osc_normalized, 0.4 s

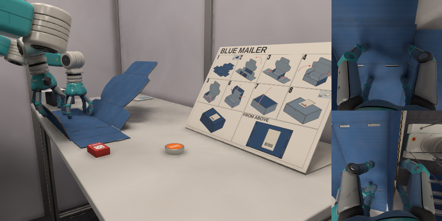R 368 30 66, 19 2 -98, -73 67 -13, 70, tips 0 -42 123, 41 0 124, 0 41 124, -42 0 123. L 479 157 15, 0 0 -100, 68 74 0, 101, tips 0 58 123, 58 0 123, 0 -57 123, -58 0 123. Base. Camera 247 -930 244, 50 84 -21, 85 -52 -2

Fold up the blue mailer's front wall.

[-0.014, -0.199, 0.298, 0.052, 0.044, 0.014, 0.06, 0.000, 0.024, 0.000, -0.035, 0.000, -0.004, 0.000, -0.035, -0.004, 0.036, 0.000, -0.003, 0.000, 0.000, 0.000, 0.000, 0.000, 0.000, -0.66, 0.000, 0.000, 0.000, 0.000, 0.000, 0.000, 0.000, -0.007, 0.004, 0.000, 0.000, 0.000, 0.000, 0.000, 0.000]
